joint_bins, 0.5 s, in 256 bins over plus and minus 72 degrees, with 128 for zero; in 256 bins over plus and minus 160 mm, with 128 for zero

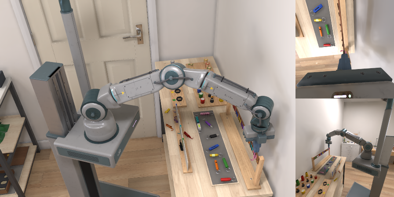R joints -16 62 -30 51 28 71 59, 747 50 203, 3 1 -100, 93 38 3, 0. Torso joints 592. Base. Camera 685 -926 1218, -30 73 -62, 94 32 -7

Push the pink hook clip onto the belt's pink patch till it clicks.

118 108 126 157 124 121 125 35 129 128 128 128
